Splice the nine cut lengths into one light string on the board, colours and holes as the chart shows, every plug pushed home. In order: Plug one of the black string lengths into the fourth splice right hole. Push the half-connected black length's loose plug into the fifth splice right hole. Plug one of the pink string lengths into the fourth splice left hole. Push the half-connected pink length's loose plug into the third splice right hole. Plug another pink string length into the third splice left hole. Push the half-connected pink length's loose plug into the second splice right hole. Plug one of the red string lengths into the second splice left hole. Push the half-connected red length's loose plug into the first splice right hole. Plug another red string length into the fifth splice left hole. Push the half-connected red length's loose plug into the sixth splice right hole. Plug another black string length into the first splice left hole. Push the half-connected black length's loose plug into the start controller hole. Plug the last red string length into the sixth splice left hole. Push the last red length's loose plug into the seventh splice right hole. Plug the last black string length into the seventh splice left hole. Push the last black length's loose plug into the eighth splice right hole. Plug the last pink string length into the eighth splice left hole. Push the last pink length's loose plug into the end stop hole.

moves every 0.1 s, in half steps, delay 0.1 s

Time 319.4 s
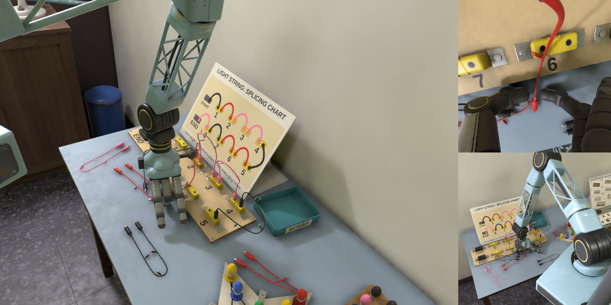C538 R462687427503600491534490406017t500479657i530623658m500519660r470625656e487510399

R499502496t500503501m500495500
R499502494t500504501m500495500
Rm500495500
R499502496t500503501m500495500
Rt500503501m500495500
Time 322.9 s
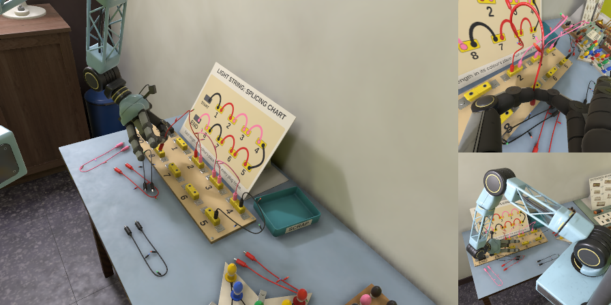C538 R459659464575554462475471408000t500488658i530619662m500506661r470616664e435515446

R548494582499504459500e442584535
R553500575500502463500e454586526
R548508563502500471500e465582520
R539518547501500477500e478576511
R527530529501498484500
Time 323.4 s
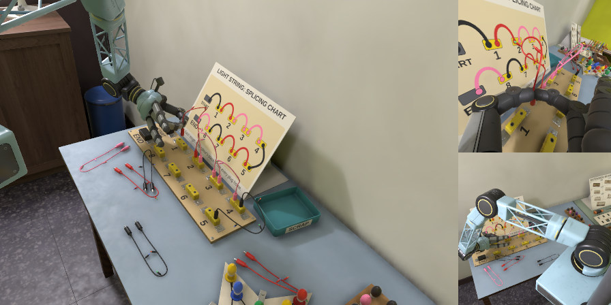C538 R472659484586529458462480410000t500488658i530620661m500506661r470616664e422537454

R514536517
R506522507501498496500
R502506502
hold
Rr500499501
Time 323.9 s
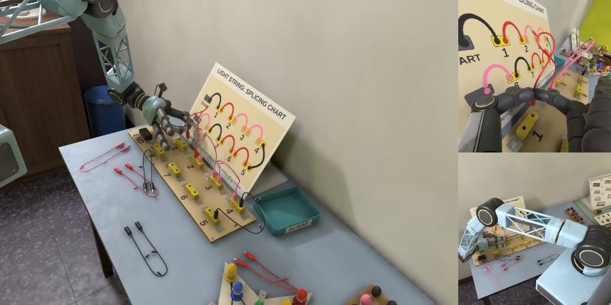C538 R475664487588524458461483409000t500488658i530620661m500506661r470616664e419549455

R500500500500498500500i500499501r500498502
Rr500497502
Rr500498501
Ri500499501r500500499
Rr500499500
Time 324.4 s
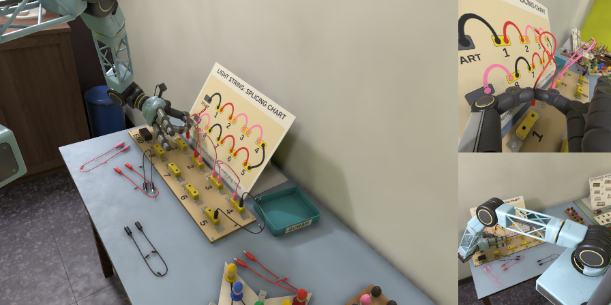C538 R475664487588524459462483409000t500488658i530619662m500506661r470613666e419549455

hold
R498500500r500499501
R488504503
R480506504
R480508504
